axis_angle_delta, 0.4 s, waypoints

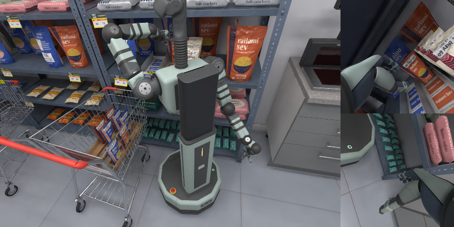R -214 -355 490, -19 -13 -97, 94 -30 -15, 81, tips 13 -10 103, 18 89 104, 3 90 105, -11 90 102. L 453 -113 1163, 38 -32 -87, -66 57 -49, 37, tips 13 -14 104, 17 -64 105, 3 -65 105, -11 -65 102. Base. Camera -704 392 1631, 69 -28 -67, -44 -90 -8

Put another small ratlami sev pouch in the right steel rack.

right position: 0.0 0.0 0.0
left position: 2.8 11.6 -9.0; rotation: 0.10 0.25 0.96 19.1; thumb: 0.0 0.0 0.0; middle: 0.0 0.0 0.0; ring: 0.1 0.0 0.0
base: 0.0 0.0 0.0
